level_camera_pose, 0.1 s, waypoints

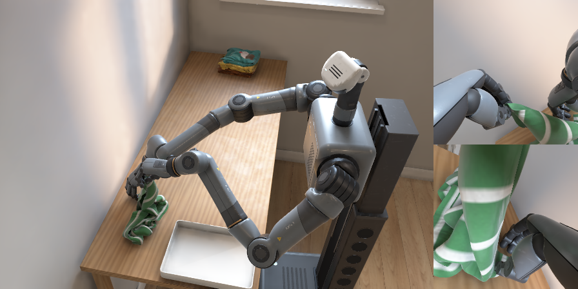R -292 1191 1039, 0 100 0, -82 0 -58, 25, tips 17 26 123, 25 68 125, 6 67 125, -14 68 121. L -236 987 928, -42 91 7, 89 42 -17, 0, tips 16 -45 121, 24 -54 124, 6 -55 123, -13 -51 121. Base. Camera 1208, 1 66 75, 100 -1 0
R427798510500600500418500442025t500500500i500500500m500500500r500500500 L441747482458591507589542483000t500500500i500500500m500500500r500500500 B500500500

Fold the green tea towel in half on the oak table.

R427798510500600500418500443020t500502500i500498500m500498500r500498500 Lt506473485i498517492m500508496
